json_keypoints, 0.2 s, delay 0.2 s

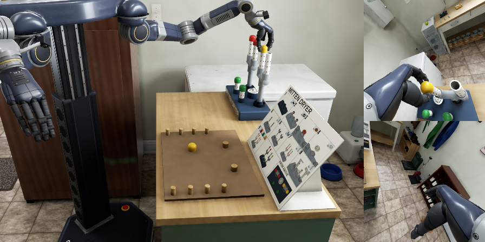R 464 -361 370, 0 0 -100, 100 0 0, 96, tips 15 -12 123, 21 106 124, 4 106 125, -13 107 122, -28 104 102. L 378 731 329, 4 0 -100, -25 -97 -1, 28, tips 15 -25 125, 24 -68 126, 6 -67 125, -10 -43 56, -22 -42 51. Base. Camera 1194 -587 756, -63 61 -48, 69 72 1
{"right": {"points": [464.6, -360.9, 490.5, 406.3, -360.9, 370.6, 522.3, -360.9, 370.3], "thumb": [15.0, -12.0, 123.1], "index": [21.1, 105.7, 124.2], "middle": [4.0, 106.3, 125.3], "ring": [-12.5, 106.7, 121.6], "little": [-28.1, 104.4, 102.2]}, "left": {"points": [373.0, 730.4, 448.5, 372.0, 707.7, 328.3, 383.6, 753.8, 328.9], "thumb": [14.7, -25.1, 124.6], "index": [23.9, -67.8, 125.6], "middle": [6.0, -67.4, 125.2], "ring": [-10.3, -43.2, 55.9], "little": [-21.9, -42.0, 50.7]}, "base": [0.0, 0.0, 0.000]}

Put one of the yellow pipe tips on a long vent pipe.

{"right": {"points": [464.5, -361.0, 490.6, 406.2, -360.8, 370.7, 522.2, -360.8, 370.4]}, "left": {"points": [373.2, 730.2, 449.6, 371.1, 703.7, 329.3, 384.7, 757.4, 330.0], "thumb": [15.1, -20.5, 124.7], "index": [24.0, -72.6, 125.7], "middle": [6.0, -71.9, 125.3], "ring": [-10.5, -43.5, 55.8], "little": [-21.4, -41.5, 51.0]}, "base": [0.0, 0.1, 0.000]}
